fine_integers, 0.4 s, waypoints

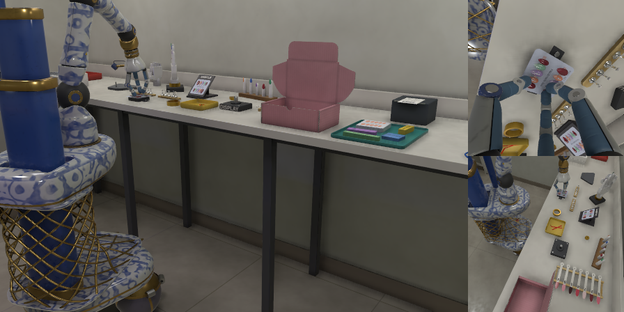R 473 -55 844, 18 -8 -98, 90 -39 20, 19, tips 0 -35 146, 8 4 147, -7 4 147. Base. Camera -1297 -922 1153, 92 24 -30, 24 -97 -1
47331,-5532,84422,24830,16254,1616,1907,0,-3536,14630,751,432,14697,-739,437,14711,0,0,0

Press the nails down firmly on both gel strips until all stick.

47755,-5692,84540,24949,16321,1506,1878,0,-3518,14568,715,428,14704,-675,421,14689,0,4,0
